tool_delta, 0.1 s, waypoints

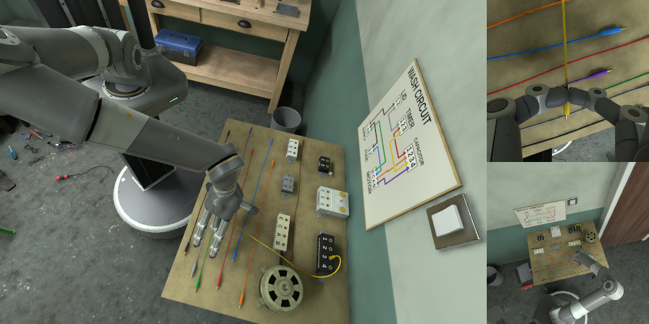R 22 713 229, 8 98 -18, -56 -10 -82, 0, tips 0 -11 158, 30 111 167, 0 8 160, -30 113 166. Base. Camera 760, 9 84 54, 99 -11 0

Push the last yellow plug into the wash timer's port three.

R499500500500500500501t500506497i500494503m500492495r500494504 B500500500
